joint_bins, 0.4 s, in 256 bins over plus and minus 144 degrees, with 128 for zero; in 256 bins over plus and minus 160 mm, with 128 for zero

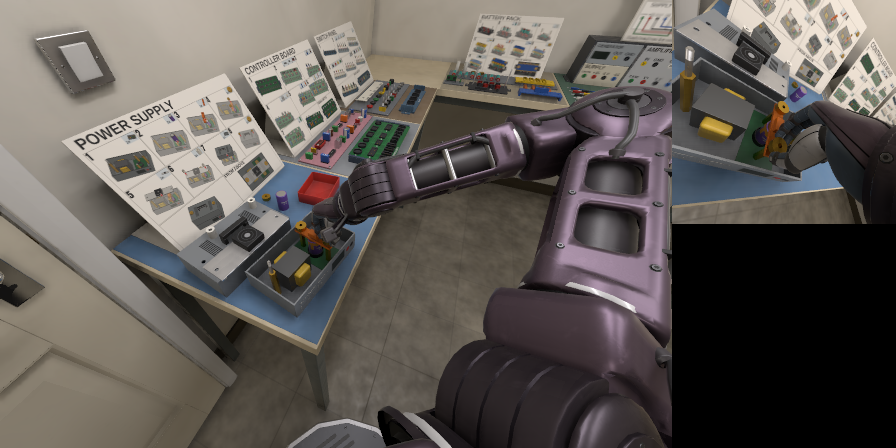R joints 131 66 -140 135 56 -54 72, 428 -209 85, 0 0 -100, 99 14 0, 17, tips 13 24 104, 19 54 105, 5 54 105, -8 33 51, -18 33 45. Torso joints 601. Base. Head -31 46. Camera 120 -46 484, 60 -36 -72, -51 -86 0

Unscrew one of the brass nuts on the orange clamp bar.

118 133 140 117 163 134 65 7 128 128 128 128 128 128 128 128 128 128 128 127 128 129 127 127 128 128 128 128 128
